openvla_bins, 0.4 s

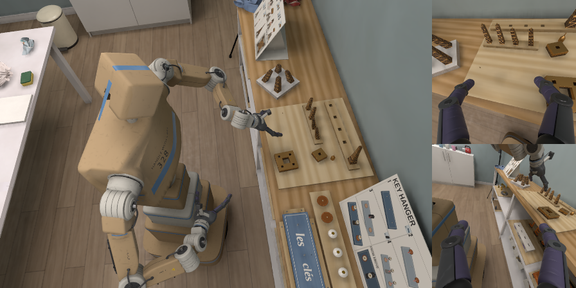R -12 219 1337, 28 -63 72, 94 2 -34, 126, tips 0 -74 146, 0 74 147. L 276 -97 1490, 73 3 68, 36 84 -42, 110, tips 0 64 146, 0 -63 147. Base. Camera 1381, -9 -50 -86

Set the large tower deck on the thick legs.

128 128 128 128 128 128 255 128 128 128 128 128 128 131 196 96 120 145 141 222 128 128 128 128 128 128 128 128 128
